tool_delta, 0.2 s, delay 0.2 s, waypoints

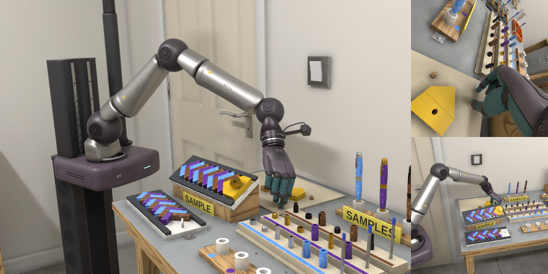R 172 412 1060, -16 99 4, 23 8 -97, 8, tips 15 30 124, 15 63 125, 6 44 74, -10 41 66, -21 39 59. Base. Camera 1295, -1 22 98, 100 4 0

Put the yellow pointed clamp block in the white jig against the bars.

R497497483500500500500t500500500i500500500m500500498r500500500l500499500 B500499500
